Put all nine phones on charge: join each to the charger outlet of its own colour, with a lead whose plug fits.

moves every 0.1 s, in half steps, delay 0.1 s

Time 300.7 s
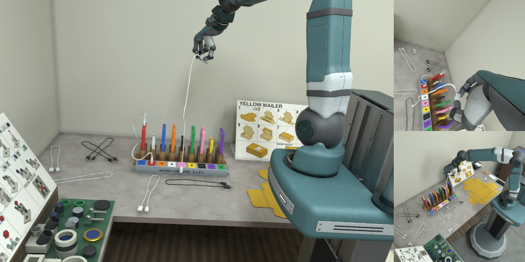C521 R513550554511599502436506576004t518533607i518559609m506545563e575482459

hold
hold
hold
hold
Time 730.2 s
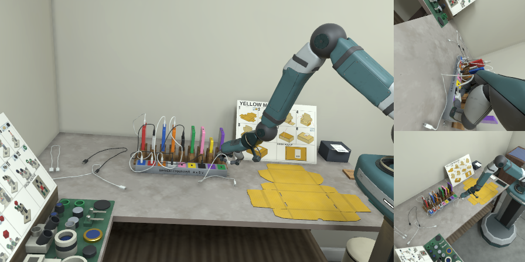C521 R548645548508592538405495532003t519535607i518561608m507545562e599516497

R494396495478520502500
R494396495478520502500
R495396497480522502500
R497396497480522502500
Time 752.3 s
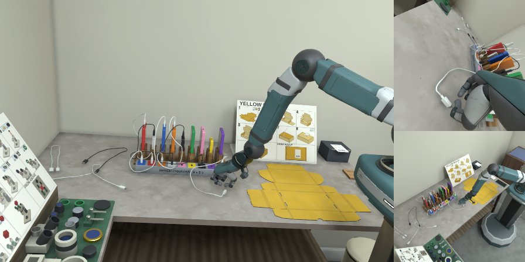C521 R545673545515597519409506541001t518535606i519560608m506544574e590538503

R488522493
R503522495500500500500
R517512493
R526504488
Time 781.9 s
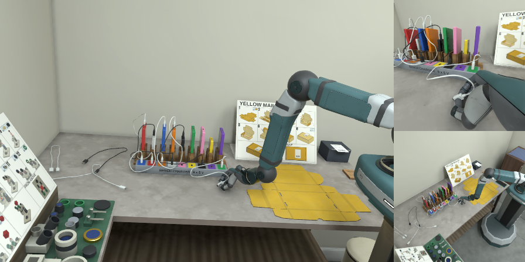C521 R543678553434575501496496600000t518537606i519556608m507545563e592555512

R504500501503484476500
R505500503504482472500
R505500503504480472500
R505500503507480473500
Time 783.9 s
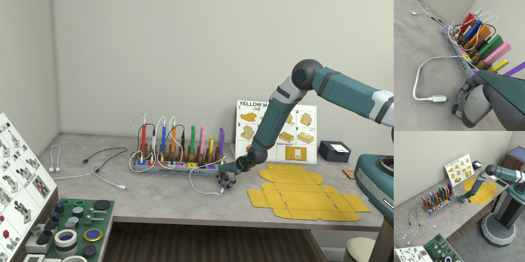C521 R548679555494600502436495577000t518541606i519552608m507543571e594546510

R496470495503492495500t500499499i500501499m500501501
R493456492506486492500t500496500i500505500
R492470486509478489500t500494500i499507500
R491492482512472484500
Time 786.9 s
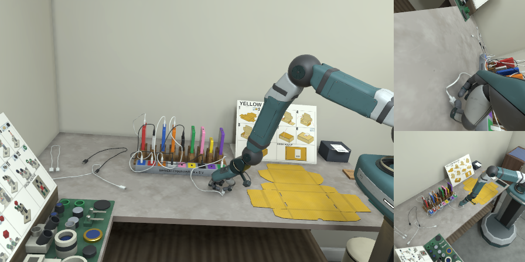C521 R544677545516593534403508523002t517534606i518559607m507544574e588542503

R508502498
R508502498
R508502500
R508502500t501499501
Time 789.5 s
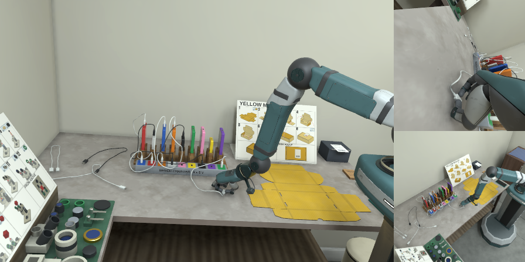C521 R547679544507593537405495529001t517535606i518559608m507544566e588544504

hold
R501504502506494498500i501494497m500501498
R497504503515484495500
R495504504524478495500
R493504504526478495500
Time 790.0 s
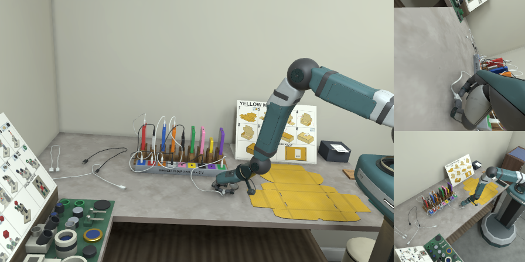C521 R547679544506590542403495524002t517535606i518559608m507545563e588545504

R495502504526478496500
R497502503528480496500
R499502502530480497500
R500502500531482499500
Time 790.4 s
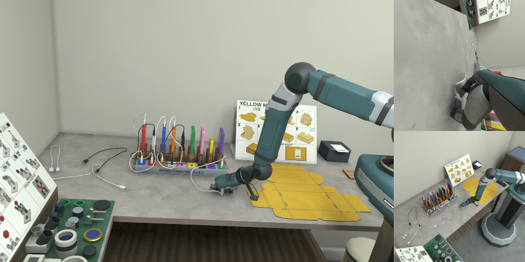C521 R545678545501580560400496507002t517535606i518559608m507545563e586549504

R500504500531482499500
R500504500531484499500
R502502499525488501500
hold
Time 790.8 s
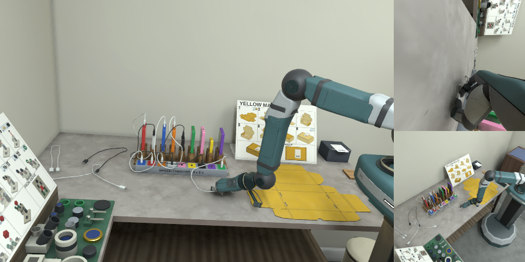C521 R545678546492564576400497493002t517535606i518559608m507545563e585554504

R500502500
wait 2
Rt501508496i501492496
Rt502509496i502492496
R501494502
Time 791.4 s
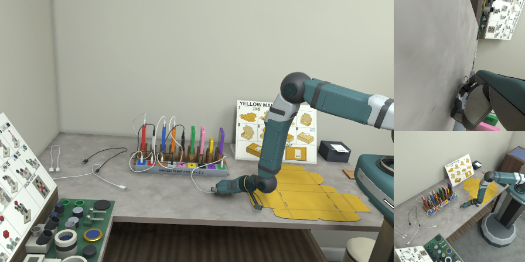C521 R545678546490560579401497490002t517535606i518559608m507545563e585556504

R501482502496502499500
R499462502487506500500
R499446502480510502500t500506497i500494497
R495452506474514504500t500503498i500496498
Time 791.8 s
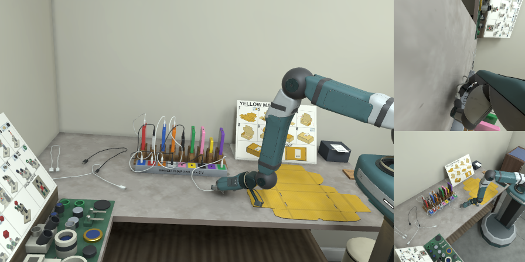C521 R545674546492564577400497493001t518536606i519559608m507545563e586550503

R490466509473518506500
R487474512471520508500
R487476514471522508500
R487476512471522508500
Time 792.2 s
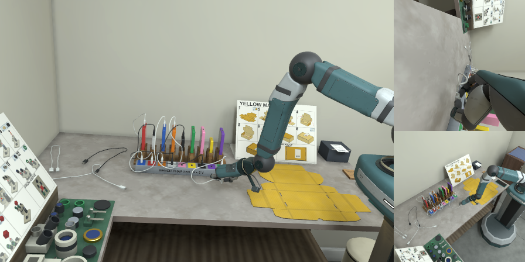C521 R543666547498578563401492506002t518535606i519559608m507545563e588539502

R487474512473522508500
R487476512473522508500
R487476512473524508500
R487476512473524508500
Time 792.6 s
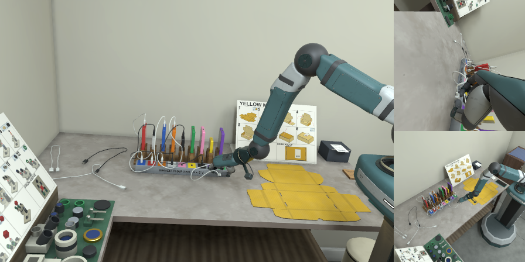C521 R540661549501589545404489525002t518535606i519559608m507545563e591533501

R489478512473524508500
R487476512475524507500
R489476512475526507500
R489476514475526507500
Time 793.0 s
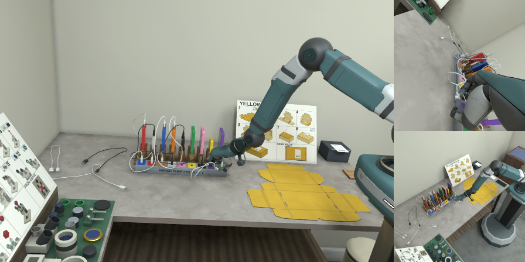C521 R538656551502597526411490545002t518535606i519559608m507545563e593529501

R491480511479524506500
R493488506487514504500
hold
hold
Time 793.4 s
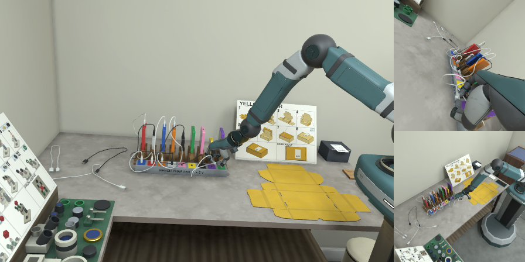C521 R536652552501599511420494560002t518535606i519559608m507545563e594526501

R500500500500500500500
hold
R499498502498502501500t501505498i501495498
R490486507493510506500t501507497i501493497
R481472514491518511500t501508496i501493496
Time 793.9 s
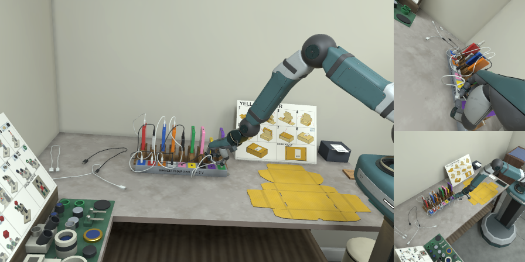C521 R535652553501600509421495562002t518535606i519559608m507545563e594526501

R480466516487522514500
R478466517487524514500
R478466517487524514500
R478466517487522514500
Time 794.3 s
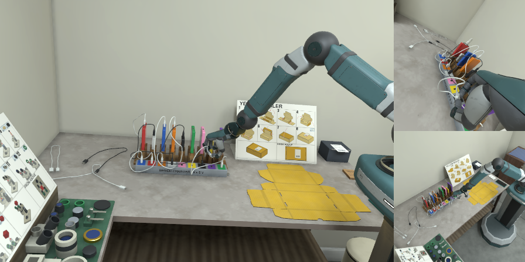C521 R530645556491600500434494574002t518535606i518559608m507545563e595524500

R478466517487522514500
R480468516487522514500
R488480510492514509500
hold
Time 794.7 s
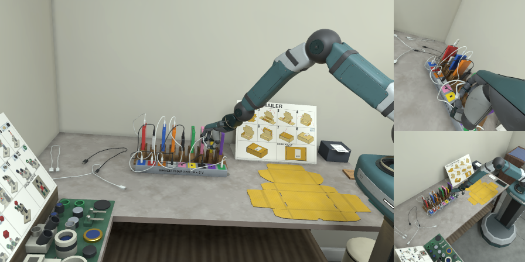C521 R525637559480598494447495585002t518535606i518559608m507545563e596523500

hold
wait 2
R495488526496512507500
R491476555492526517500
R492474565492530521500
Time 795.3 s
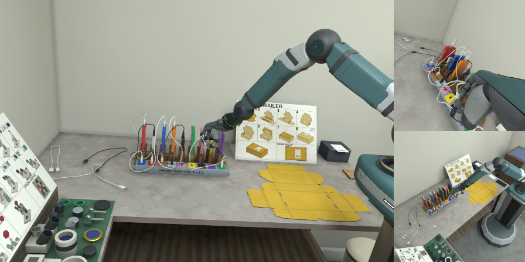C521 R525636562477597493451495587002t518535606i518559608m507545563e597523500

R495476566492530521500t501509496i502492496
R495478568491530519500t501508496i501492496
R498486571489530520500t501509496
R499492573490530522500t501511495i501490495
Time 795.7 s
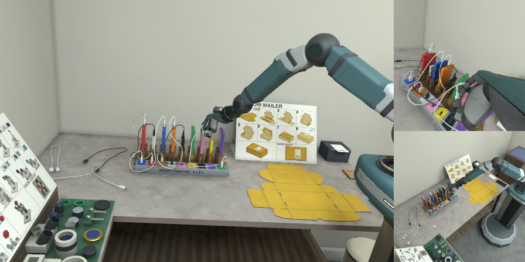C521 R522631576461592493473496596001t518535606i519559608m507545563e598526505

R501498575492528521500t501513493i502488493
R501500575492528521500t502514492i503487492
R503500572492528521500t502516491i503485491
R504500563492524517500t502518490i504484490
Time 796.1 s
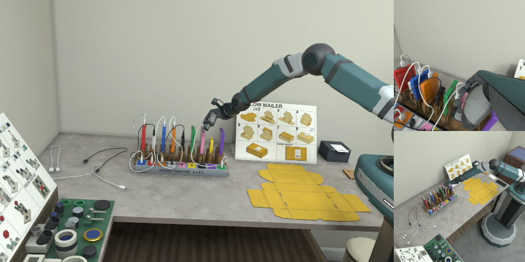C521 R521629592445584497495501600001t518536606i518559608m507545563e599535510

R506500548494518514500t502516491i501485491
R506498527t502512494i501488494m500500499
Rt501508496i502492496
hold
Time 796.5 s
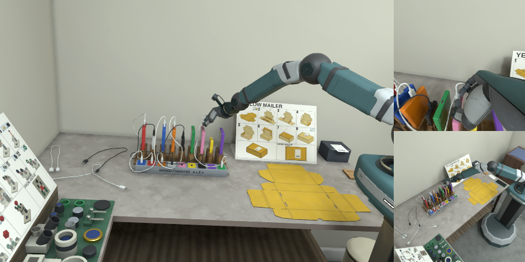C521 R522629603437578500508506600001t518536607i518559608m507545563e600541514

R500500500
R502500501502500499500
R513504502508494493500
R523506501513488488500
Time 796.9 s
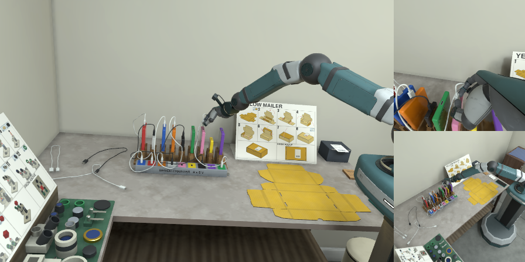C521 R522629603437578501508505600001t518536607i519559608m507545562e600541514

R523514501513488488500
R517524501510492491500
R509530502505496494500
R502530501
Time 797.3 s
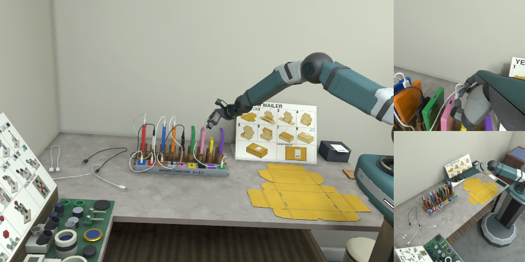C521 R527633603443582503500496600001t518536607i519559608m507545562e601541515

R500526500
R496518499
R491510498500500500500
R491504498
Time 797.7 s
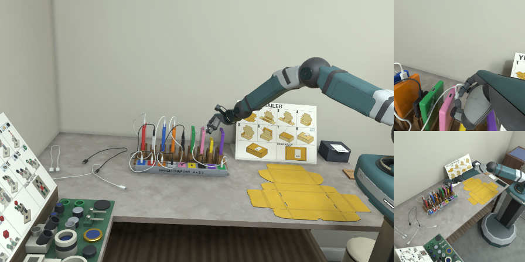C521 R526638604444583503499496600001t518536607i519559608m507545562e601545516

R494500500500500500500
hold
hold
R498500499499502504500m500500501
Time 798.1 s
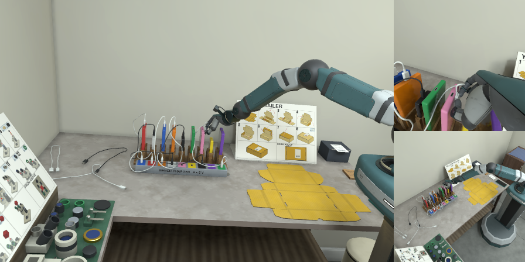C521 R525639603444583503499496600001t518536607i519559608m507545562e600547516

R496500499500504506500t500506497i500494497
R494498500501498498500t501505497i500495497
R494498500501492489500t501505498
R494500500501496496500
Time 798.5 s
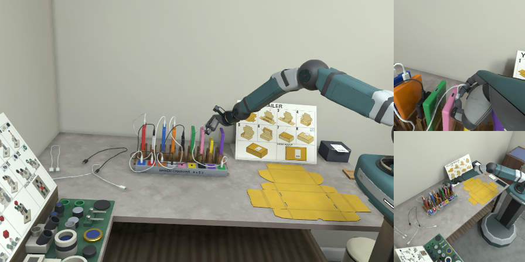C521 R525639603443582503499496600001t517535606i518559608m507545563e600547516

R496500499499502504500t502504498i501496498
hold
R496500501500500500500t502505498i501495498
Rt502506498i501494497
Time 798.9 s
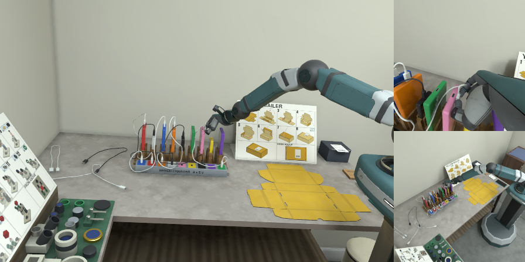C521 R524639603443582503499496600002t517535606i518559608m507545563e600547516

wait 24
Rt503508496i502492496
Rt504515492i503486492m500500502
Rt505522487i505480487m500500501
R496500499t504522486i504480486
R502498499m500500499
R507492502i505479486
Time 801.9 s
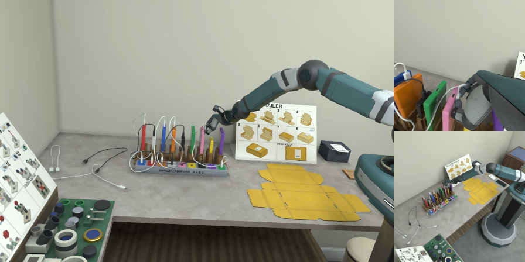C521 R524638603444582503498496600001t517536606i518559608m507545564e600547516

R507474502
R502458501t504519489i504482488m500500499
R489460499498500499500t503515492i503486491m500501498
R474470497495498497500t501511494i502489494
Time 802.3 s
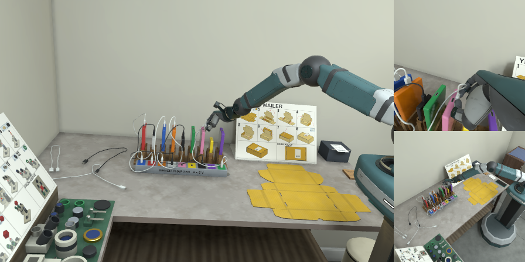C521 R525633603444583503498495600001t517536606i518559608m507545563e601543515

R462484497493498498500i502490494m500500499
R453496497491498498500
R455502497491498498500
R462502497493498498500
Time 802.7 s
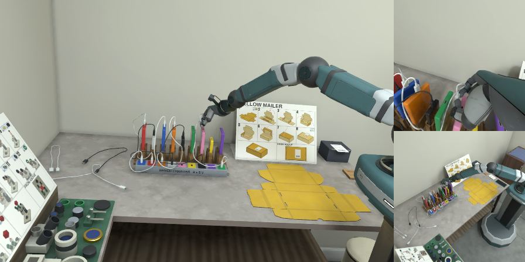C521 R517629603445583498497501600001t518536607i518559608m507545561e598545514

R472506498494500500500t501512493i502489493m500500501
R483510499492502500500
R492508500
hold
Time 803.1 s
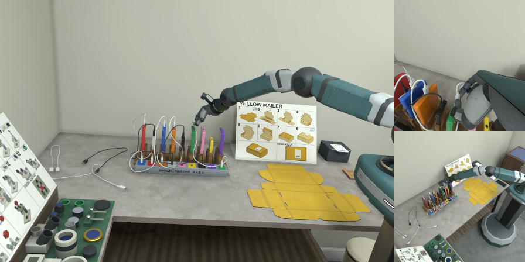C521 R511631602446584493497507600001t518536607i518559608m507545562e596553514

Rt501511494i502490494
hold
R500500500500500500500
R501498496
R500488471501496498500
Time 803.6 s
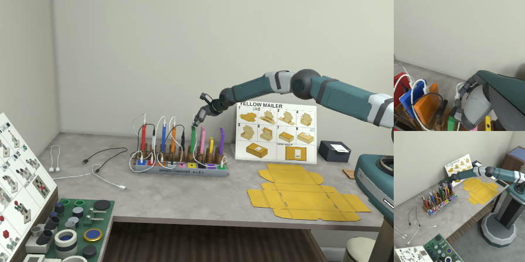C521 R511631602446584493498507600001t518536607i518559608m507545562e595554514

R500480444503490495500
R501484427503484491500
R497494426505480488500t501512493i502489493
R481500458503482489500t501514492i503487492
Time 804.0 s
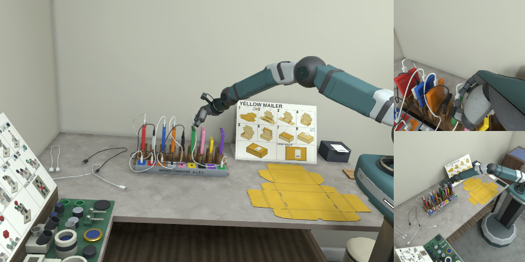C521 R511628592449586490491506599001t518536607i518559608m507545562e595542510

R465502496500490492500t501515491i503486491
R475504536496504499500t502516490i503485490
R498504563496516507500t502517490i500484490
R512502563495520512500t503519488i502482488
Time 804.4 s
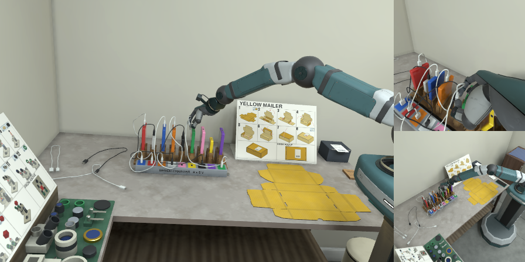C521 R507629590455588487485506599001t517536606i520559608m507545562e593546510

R517504551498518513500t503521486i503480486
R518508534499514511500t503517489i502483489
R516512518500510508500t503513492i502486492m500500499
Rt502510495i501489494
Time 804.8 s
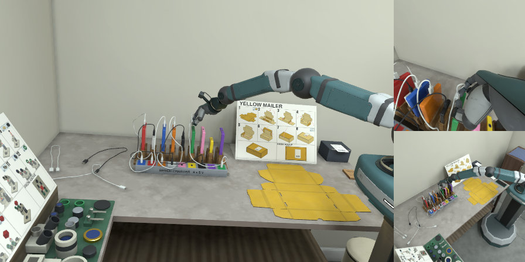C521 R510630601446584492497508600001t516536606i519559608m507545562e595554513

R503502503
Rt502511494
R502500499
hold
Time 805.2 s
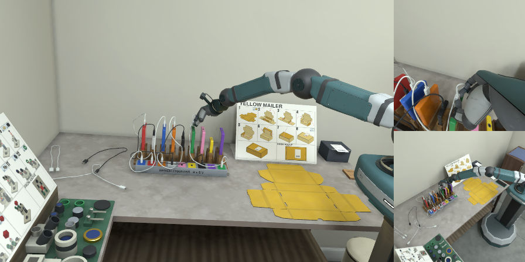C521 R511631602444583493499507600001t517536607i518559608m507545562e595554514

hold
R502504499499502502500
R502508501497504505500
R502510501499504502500
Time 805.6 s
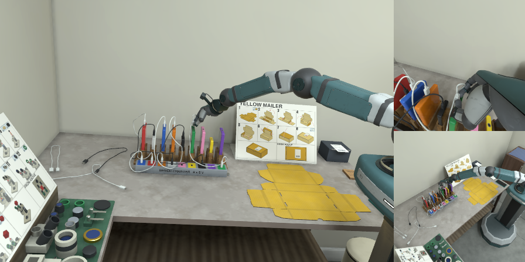C521 R511631602444582493500508600001t517536607i518559608m507545562e595553514

R500508500
hold
R499504498t502513493i503487493m500500501
Rt502515491i503485491
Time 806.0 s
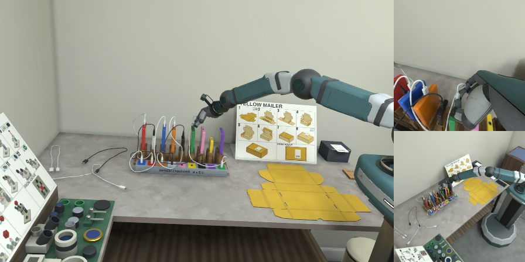C521 R511632602442581494501508600001t518536607i518559608m507545562e595554514

Rt502517489i503484489
Rt502519488i501482487
Rt503521487i502480486
Rt503522485i504479485
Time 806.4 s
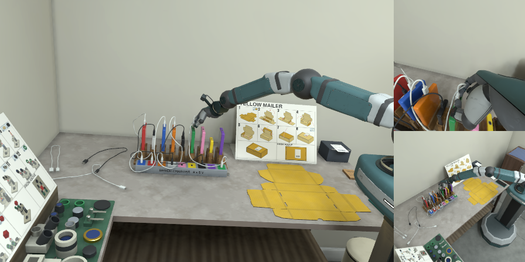C521 R511632602442581494501508600001t518536606i519559608m507545562e595554514

hold
R499504498506496500500
R499504498512492499500
R499506498516490499500
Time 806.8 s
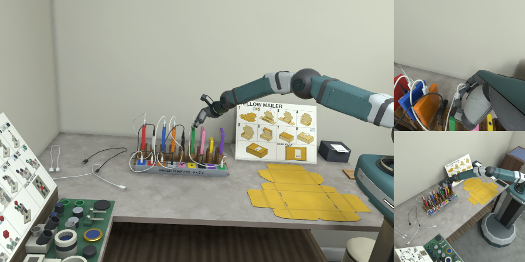C521 R511632602442581495500506600001t518536607i518559608m507545562e595554514

R498506499516490499500
R498508499511490495500
R498510499
R499512498500500500500
